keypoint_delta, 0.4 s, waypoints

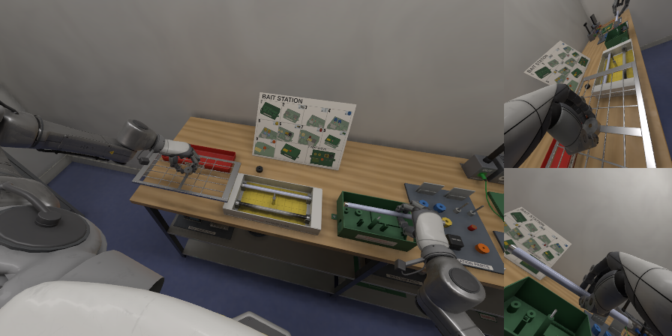R 467 589 318, 16 74 65, 17 -67 72, 11, tips 16 37 134, 26 64 135, 6 64 135, -11 46 61. L -249 624 539, 5 100 1, -93 5 -37, 26, tips 15 -27 134, 26 -69 136, 7 -68 135, -11 -46 60. Base. Head 24 49. Camera 760, 0 75 66, 100 0 0

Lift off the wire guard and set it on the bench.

R501500500501493507498507492t495511497i499494498m501495498r500500500 L448552511512500506486501496t502473492i497515495m499512495r500501501 B500501500
